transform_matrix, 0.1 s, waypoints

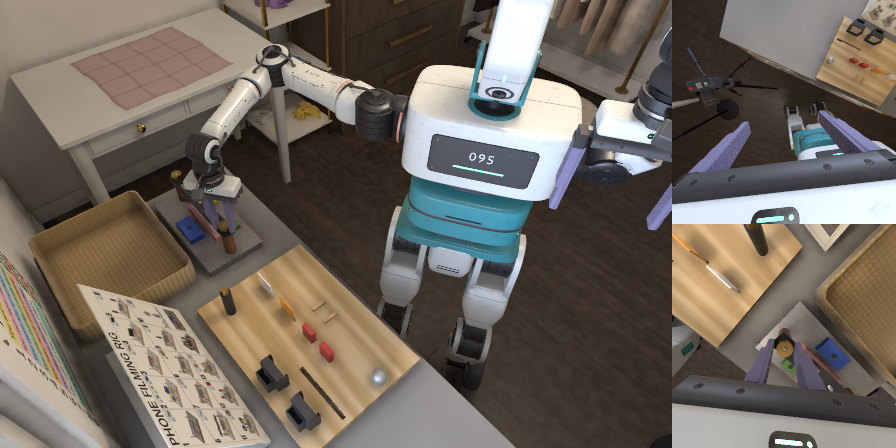R 230 -587 129, 0 0 -100, 8 -100 0, 36. L 325 183 536, 0 0 -100, 0 -100 0, 128. Base. Camera 915 -40 1052, -63 -22 -75, -32 95 -1
right matrix: 0.997 0.078 -0.003 0.230 0.078 -0.997 -0.001 -0.587 -0.003 0.001 -1.000 0.129; gripper: 0.036
left matrix: 1.000 0.001 0.000 0.325 0.001 -1.000 -0.002 0.183 0.000 0.002 -1.000 0.536; gripper: 0.128
base: 0.000 0.000 0.000

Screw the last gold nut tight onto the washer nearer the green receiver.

right matrix: 0.925 0.380 -0.003 0.230 0.380 -0.925 -0.002 -0.588 -0.003 0.001 -1.000 0.129
base: 0.000 0.000 -0.001
